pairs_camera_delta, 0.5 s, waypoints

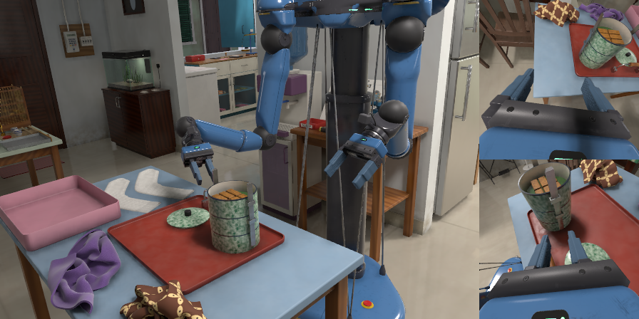R -104 59 1249, 35 76 -55, -92 18 -35, 36. L 271 44 1045, -64 75 -16, -50 -26 83, 94. Base. Camera 598, -6 -94 -33

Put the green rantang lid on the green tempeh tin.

R: position x=-66 y=+66 z=+21 rotation rx=+1.6 ry=+5.1 rz=+1.8 | L: position x=+0 y=+0 z=+0 | base forward=+0 left=+0 turn_left=+0.0
